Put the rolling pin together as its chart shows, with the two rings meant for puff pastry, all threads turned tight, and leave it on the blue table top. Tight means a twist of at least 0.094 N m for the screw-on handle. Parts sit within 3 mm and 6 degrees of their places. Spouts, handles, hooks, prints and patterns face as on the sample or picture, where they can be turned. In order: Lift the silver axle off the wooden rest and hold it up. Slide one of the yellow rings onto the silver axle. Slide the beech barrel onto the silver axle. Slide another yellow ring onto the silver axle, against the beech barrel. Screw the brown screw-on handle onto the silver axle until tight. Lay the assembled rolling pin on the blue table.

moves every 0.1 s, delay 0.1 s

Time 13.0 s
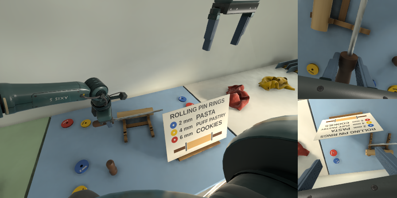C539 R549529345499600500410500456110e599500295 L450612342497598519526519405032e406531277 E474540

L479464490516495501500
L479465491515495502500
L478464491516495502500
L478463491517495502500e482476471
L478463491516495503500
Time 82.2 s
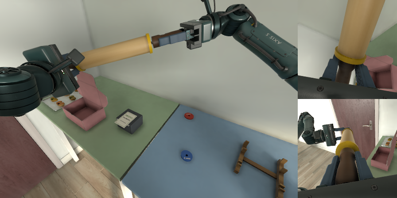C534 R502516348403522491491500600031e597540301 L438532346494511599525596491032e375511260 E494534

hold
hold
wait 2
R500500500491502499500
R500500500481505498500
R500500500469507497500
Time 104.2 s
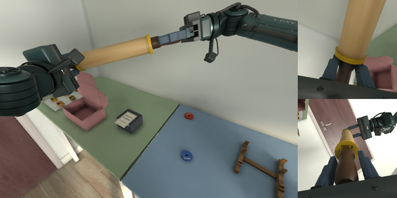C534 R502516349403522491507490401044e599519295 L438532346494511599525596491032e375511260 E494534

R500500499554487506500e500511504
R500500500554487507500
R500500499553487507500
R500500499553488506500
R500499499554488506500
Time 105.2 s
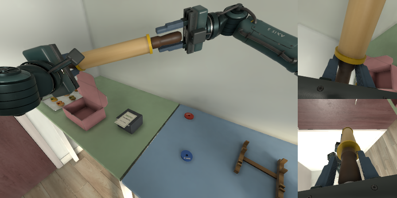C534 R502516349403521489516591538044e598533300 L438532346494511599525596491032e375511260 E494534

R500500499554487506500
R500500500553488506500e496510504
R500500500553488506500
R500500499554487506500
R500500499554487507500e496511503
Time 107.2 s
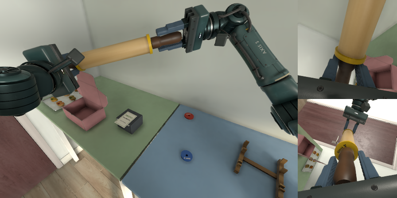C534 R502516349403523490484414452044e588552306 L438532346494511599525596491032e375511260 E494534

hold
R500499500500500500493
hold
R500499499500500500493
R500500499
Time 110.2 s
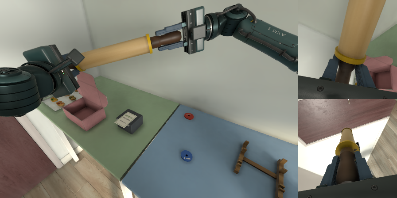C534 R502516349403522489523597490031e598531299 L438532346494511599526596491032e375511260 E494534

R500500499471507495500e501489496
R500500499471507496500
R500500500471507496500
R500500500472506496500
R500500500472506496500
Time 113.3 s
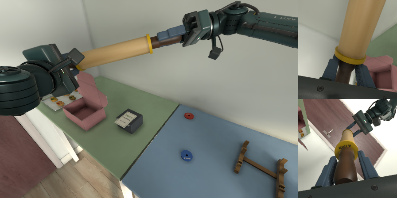C534 R502516349403523490499457410043e598517294 L438532346494511599525596491032e375511260 E494534

R500499500553487507500
R500499499553487507500
R500500499553488506500
R500500499554488506500
R500499499554487506500
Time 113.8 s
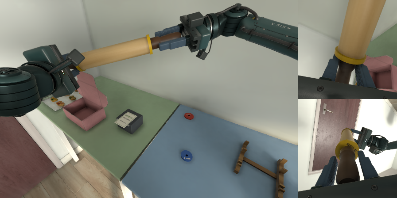C534 R502516349403522490520549415043e599524296 L438532346494511599525596491032e375511260 E494534

R500500500553487506500e498510504
R500500500553487506500
R500499499554487507500
R500499499554487507500
R500500499553488506500
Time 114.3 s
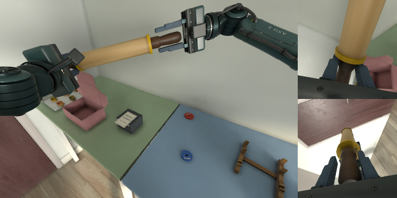C534 R502516348403522489522598501043e598531299 L438532346494511599525596491032e375511260 E494534

R500500500553488506500
R500500499553487506500e497510503
R500500500553487506500
R500499500553487507500
R500500500554487507500
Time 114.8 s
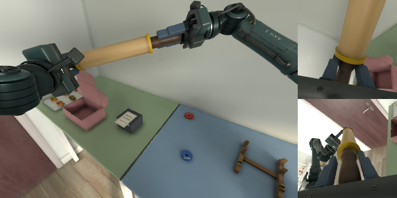C534 R502515348403523489502553585043e596536301 L438532346494511599525596491032e375511260 E494534

R500500499548489506500
R500500499537492504500
R500500499523495503500e500503500
R500500499510497501500
R500499499503499500500
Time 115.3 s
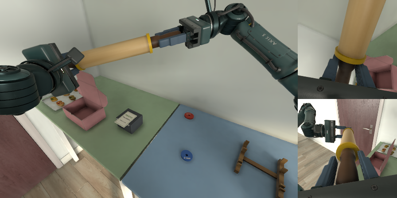C534 R502516348403523489484480597043e594542303 L438532346494511599525596491032e375511260 E494534

hold
R500500500
R501500500499500500493
hold
hold
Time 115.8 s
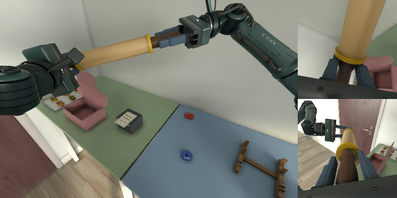C534 R502516348403523489484478596041e594541303 L438532346494511599525596491032e375511260 E494534

R500500499500500500493
hold
R500500499500500500493
hold
R500500499500499500493
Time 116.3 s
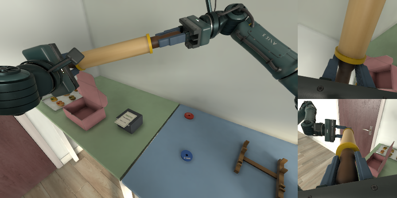C534 R502516349403523489484478596031e595541303 L438532346494511599525596491032e375511260 E494534

R500500499494501499500
R500499499483504498500
R500499499474506497500
R500500499471506496500
R500500499471506496500
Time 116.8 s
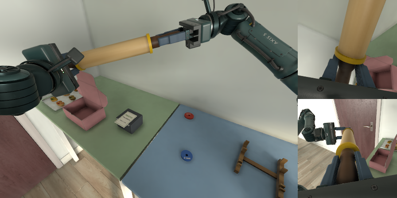C534 R502516349403522489489500599031e595540302 L438532346494511599525596491032e375511260 E494534

R500500499472506496500
R500500499472507496500
R500500499472507496500
R500500499471506496500e502490498
R500501499471506496500
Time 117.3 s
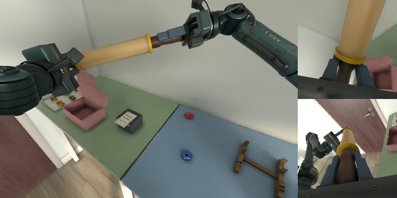C534 R502516348403522489502551586031e596537301 L438532346495511599525596491032e374511260 E494534

R500500499472507496500
R500501499472507496500
R500500500471507496500
R500500500471507496500
R500500499472507495500
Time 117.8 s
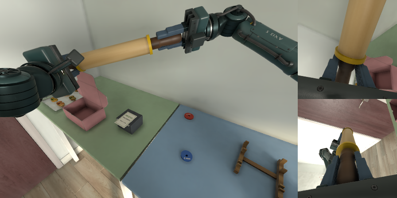C534 R502517349403522489514587547031e598534300 L438533346495511599525596491032e374512260 E494534

R500500499472507495500
R500500499472507496500
R500500500471507496500
R500500500472507495500e500487497
R500500499472507495500
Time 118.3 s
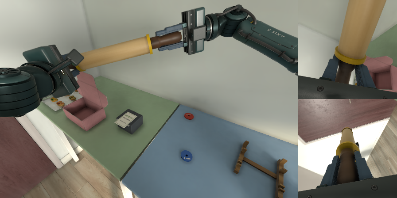C534 R502516348403522489522597494031e598531299 L438532346495511599526596491032e374512260 E494534

R500500499472507495500
R500500499472506495500
R500501500472506495500
R500501499471506495500
R500500499477505495500
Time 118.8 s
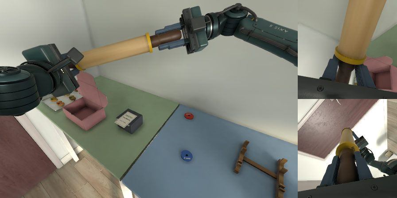C534 R502516349403521489524579444031e599527298 L438532346494511599526596491032e375511260 E494534

hold
R500500499498500498500
hold
hold
R501500499500499499513
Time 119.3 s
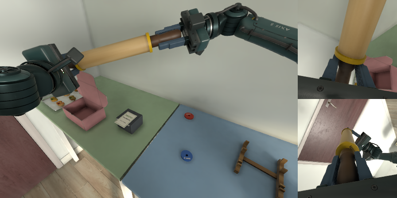C534 R502516349403522490522565427031e599525297 L438532346494511599526596491032e375511260 E494534

hold
R500500499
hold
R500500500506499500500
R501500500516496501500
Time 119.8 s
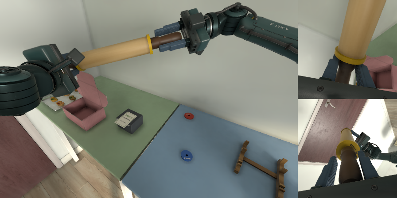C534 R502516348403523489523565428044e599525297 L438532346494511599525596491032e375511260 E494534

R501500499529493503500
R500500500542491505500
R500499500550489506500e500510503
R500500500552488506500
R500500499552488506500
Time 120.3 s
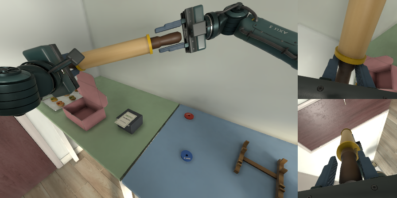C534 R502516349403523490524597490044e598529298 L438532346494511599525596491032e375511260 E494534

R500500499552488506500
R500499499552488506500e499510502
R500499500552488506500
R500499500552488506500
R500500500552488506500
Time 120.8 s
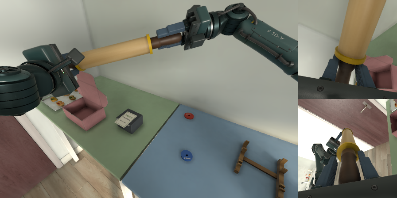C534 R502516349403522491507563577044e598535300 L438532346494511599525596491032e375511260 E494534

R499500499547489505500
R500500499536492504500
R500499499523495503500
hold
hold
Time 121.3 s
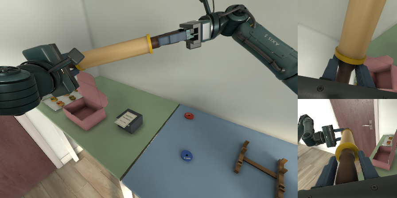C534 R502516349403521491492502600044e596541302 L438532346494511599525596491032e375511260 E494534

R500500500500500500500
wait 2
R500500499500500500493
hold
R500500500500500500493
hold
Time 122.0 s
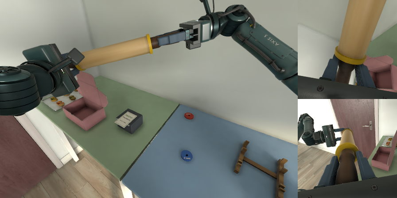C534 R502516349403522491491502600033e596541302 L438532346494511599525596491032e375511260 E494534

R500500500500500500493
hold
R500499499500500500493
hold
R500500499494501499500
R500500499482504498500
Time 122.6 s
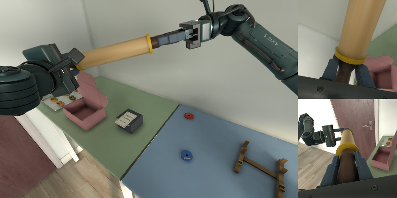C534 R502516349403522491492503600031e596541302 L438532346494511599525596491032e375511260 E494534

R500500499474506498500e504491497
R500499499472506497500
R500499499471506497500
R500500499471507497500
R500500499471507498500
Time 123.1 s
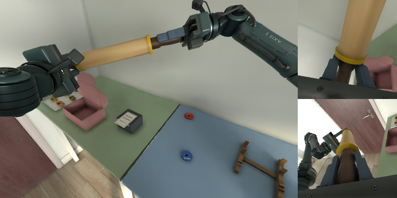C534 R502516349403522491503549587031e597538301 L438532346494511599525596491032e375511260 E494534

R500500499471506498500
R500499500472506497500
R500499500472506497500
R500500499471507497500
R500500499471507497500
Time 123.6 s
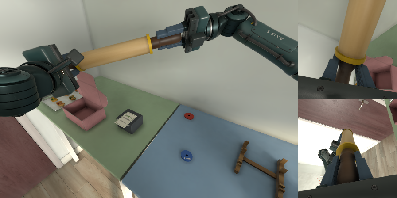C534 R502516349403522491515586549031e598535300 L438532346495511599525596491032e375511260 E494534

R500499499472507498500
R500499500472506498500
R500499500471506497500e501490497
R500499499471507497500
R500499499471507497500
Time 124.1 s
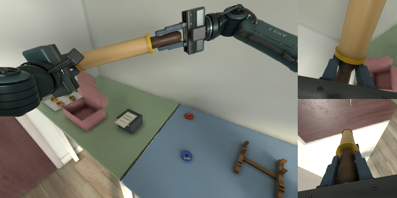C534 R502516349403522491522597496031e599531299 L438532346494511599526596491032e375511260 E494534

R500500499471507498500
R500500500472506498500
R500499500472506498500
R500499499471507497500
R500499499471507497500
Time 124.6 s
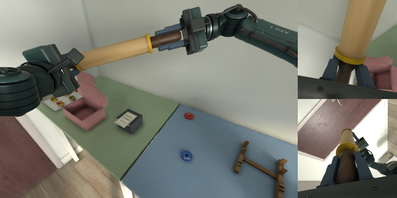C534 R502516349403522491523580445031e599528297 L438532346494511599526596491032e375511260 E494534

R500499499478505498500
R501499500489503499500
hold
hold
hold
R500499500
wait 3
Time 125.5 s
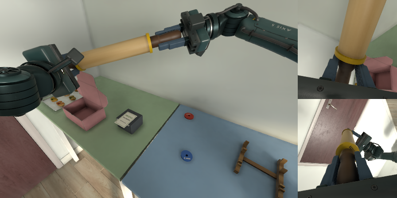C534 R502516349403522491521562425031e599526297 L438532346494511599526596491032e375511260 E494534

R501499500501500501513
hold
R500500500
hold
R500500499505499500500
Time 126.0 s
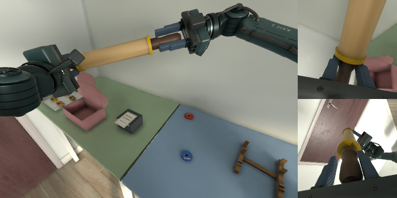C534 R502516349403521491521563425044e599526297 L438532346494511599525596491032e375511260 E494534

R500500499516496501500
R500500499530493503500e499504502
R500500500543490504500
R500499499550488505500
R500500499553488505500
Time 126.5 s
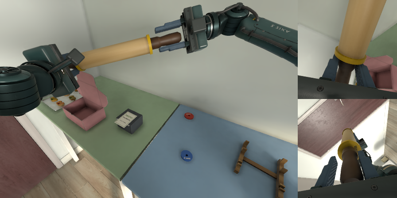C534 R502516349403522491524592468044e599527297 L438532346494511599525596491032e375511260 E494534

R500501500554488506500
R500500500553487506500
R500500500553487505500e496510505
R500500499553488505500
R500500499553488505500
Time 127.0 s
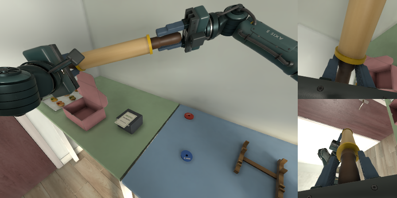C534 R502516349403522490511577563044e598535300 L438532346494511599525596491032e375511260 E494534

R500500499554487505500
R500499500548489505500
R500500500537492504500e498505502
R500500499523494502500
R500499499510497501500
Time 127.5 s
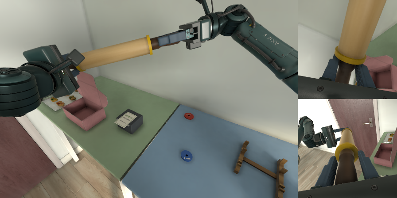C534 R502516349403523491492505600044e596540302 L438532346494511599525596491032e375511260 E494534

hold
R500500499
R500500499500500500500
R501500499500500500493
hold
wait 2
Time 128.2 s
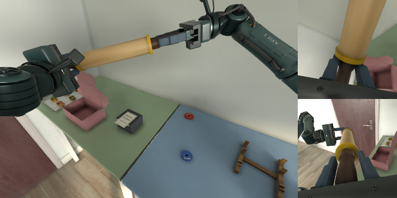C534 R502516349403523490490501600044e596540302 L438532346494511599525596491032e375511260 E494534

hold
R500500500500500500493
hold
R500499500500500500493
hold
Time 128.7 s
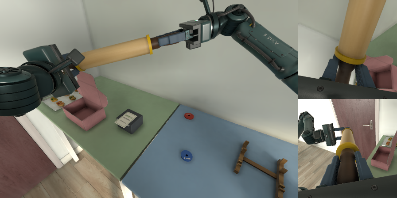C534 R502516349403523490490501600032e596540302 L438532346494511599525596491032e375511260 E494534

R500499499500500500493
R500500499494502500500
R500500499483505499500
R500500500474506497500
R500499500472507497500
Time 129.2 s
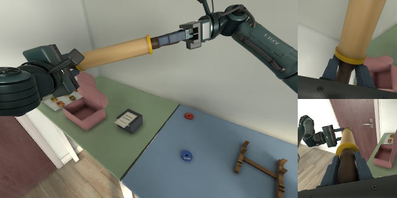C534 R502516349403522491493512599031e596540302 L438532346494511599525596491032e375511260 E494534

R500500500471507497500
R500500499472507497500
R500500499472507497500
R500500499471508496500
R500500500475507497500
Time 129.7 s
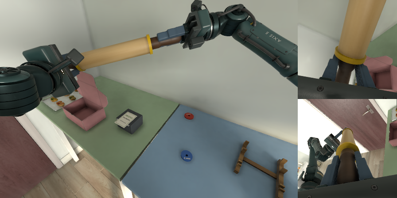C534 R502516349403522490506560579031e597537301 L438532346495511599525596490032e374511260 E494534

R499500500483505498500
R500500499507498501500 L500499500501500499500
hold
hold
hold
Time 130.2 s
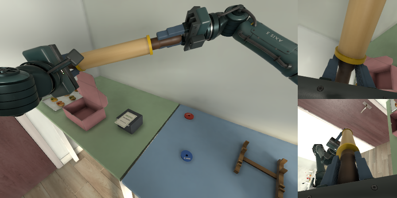C534 R502516349403522491509570570031e597537300 L438532346495511599525596490032e374512260 E494534

hold
R500499499495501499500
R500499500489502499500
R500499500487503499500
R500500499487503499500
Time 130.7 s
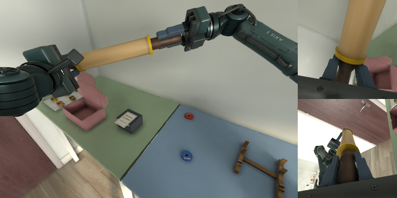C534 R502516349403522491511577563031e597536300 L438533346495512599525596490032e374512260 E494534

R500500499489502499500
R500499499491502499500 L500498499501499499500
hold
hold
hold
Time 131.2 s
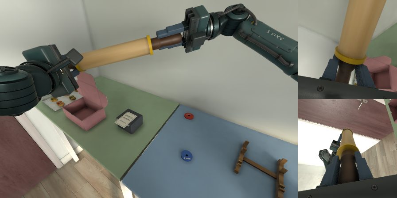C534 R502516349403522491514584552031e598535300 L438533346496512599525596489032e374512259 E494534

R500500499499500500540
R500500499499500500540
R500500500499500500540
R500500500500500500540
R500500500500500500536
hold
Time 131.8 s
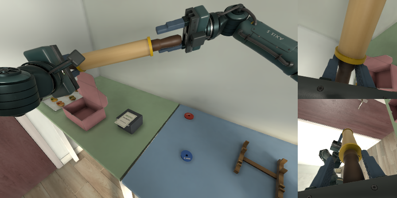C534 R502516349403522490514585551061e598535300 L438533346495512599523597490032e375511260 E494534

hold
hold
hold
hold
R502499499503500500500
R506498499507499500500
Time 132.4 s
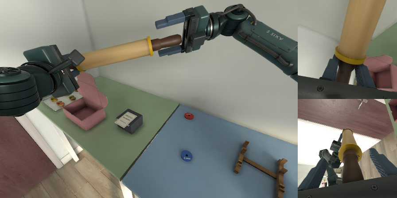C534 R502516349403522490514585551088e598535300 L438533346495512599524597490032e375511260 E494534

R512497500514497501500
R519496502523494503500
R525495502531492504500
R530494502536491504500
R530493502538491503500e507502494
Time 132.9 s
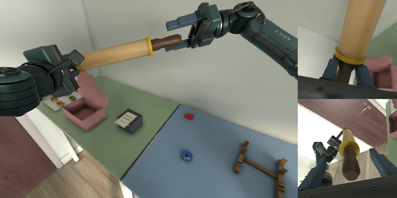C534 R510515349403522490507563577088e600537299 L438533346495512599524597490032e375511260 E494534

R527493502538491503500
R519494500533492500500
R507497499525494496500
R492497496518497492500
R478498494512499488500
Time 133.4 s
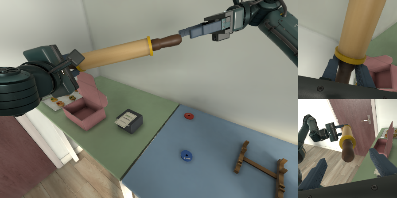C534 R521512350404527491493507600088e601537298 L438533346495512599524597490032e374511260 E494534

R471499493509501485500
R468500493507502484500
R467500493507502484500
R467499493507502484500
R468499493506502484500
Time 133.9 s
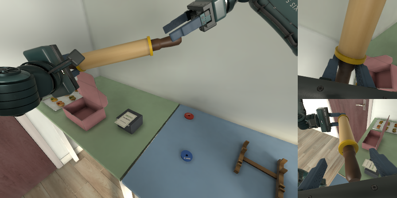C534 R506511347415552499493491599088e593527302 L438533346495512599524597490032e375511260 E494534

R468499493506502484500
R468499493506502484500
R469498494507502484500e467469501
R469498494507502484500
R469498493507502484500
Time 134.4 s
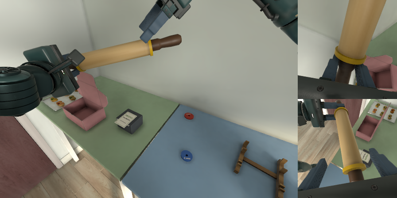C534 R489511344434575509493482598088e577512304 L438533346495512599524597490032e375511260 E494534

R469499493506502484500
R469498493506502484500
R471498494506502485500
R474500495506502486500
R480507498505501488500
